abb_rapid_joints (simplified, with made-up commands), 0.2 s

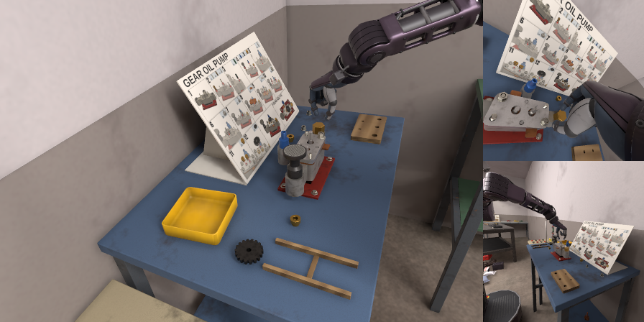R joints 99 68 -114 96 56 -57 70, 537 -388 153, 0 0 -100, 88 -48 -1, 11, tips 12 23 104, 12 57 105, 5 36 62, -8 34 55, -18 33 50. Torso joints 740. Base. Camera 374 303 518, 41 -71 -57, -89 -44 -10
MoveAbsJ [99.2,68.3,-113.9,95.9,56.0,-56.9,70.5], v10, fine, tool0;
g_MoveTo 11.3;
Set_thumb [12.0,22.6,104.1];
Set_index [12.4,56.7,105.4];
Set_middle [5.3,36.2,61.7];
Set_ring [-8.2,34.0,55.3];
Set_little [-17.8,32.7,49.6];
Set_torso [740.1];
Set_base [0.0,0.0,0.0];

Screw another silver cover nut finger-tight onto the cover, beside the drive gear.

MoveAbsJ [98.9,68.2,-114.0,94.9,56.5,-56.1,69.8], v60, fine, tool0;
g_MoveTo 11.6;
Set_thumb [12.1,22.7,104.1];
Set_index [12.3,56.3,105.3];
Set_middle [5.4,36.3,61.5];
Set_ring [-8.3,33.9,55.5];
Set_little [-17.6,32.7,49.8];
Set_base [8.6,-13.1,0.0];
